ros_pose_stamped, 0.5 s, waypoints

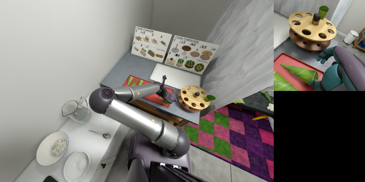R 394 -46 88, 28 -9 -95, -25 -97 2, 55, tips 15 12 124, 24 82 125, 7 82 125, -10 40 66, -21 39 59. Base. Head 8 58. Camera 9 165 760, 52 7 -85, 14 -99 0
pose: {position: {x: 0.3941, y: -0.0456, z: 0.0882}, orientation: {x: 0.981, y: -0.124, z: 0.149, w: 0.027}}
gripper: {position: 0.0552}
thumb: {thumb_x: 0.0152, thumb_y: 0.0118, thumb_z: 0.1243}
index: {index_x: 0.0242, index_y: 0.0818, index_z: 0.1252}
middle: {middle_x: 0.0069, middle_y: 0.0822, middle_z: 0.1252}
ring: {ring_x: -0.0098, ring_y: 0.0403, ring_z: 0.0656}
little: {little_x: -0.0215, little_y: 0.0389, little_z: 0.0593}
base: {forward: 0.0000, left: 0.0000, turn_left: 0.000}
head: {pan: 0.141, tilt: 1.012}

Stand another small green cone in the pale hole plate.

pose: {position: {x: 0.4003, y: -0.0407, z: 0.0511}, orientation: {x: 0.977, y: -0.143, z: 0.154, w: 0.021}}
gripper: {position: 0.0555}
thumb: {thumb_x: 0.0153, thumb_y: 0.0119, thumb_z: 0.1243}
index: {index_x: 0.0242, index_y: 0.0820, index_z: 0.1253}
ring: {ring_x: -0.0099, ring_y: 0.0400, ring_z: 0.0660}
little: {little_x: -0.0213, little_y: 0.0389, little_z: 0.0594}
base: {forward: 0.0000, left: -0.0001, turn_left: 0.000}
